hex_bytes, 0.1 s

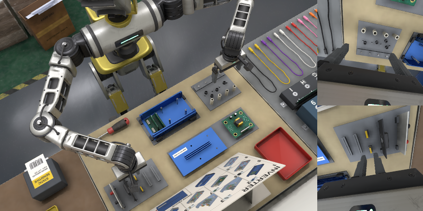R -168 1079 277, 0 100 0, -85 0 -52, 20. L 211 1034 678, 0 100 0, -87 0 -49, 110. Base. Camera 1155, -6 89 46, 100 7 0

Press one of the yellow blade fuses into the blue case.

80080A80F800800800D0A800800800800800800000800800800
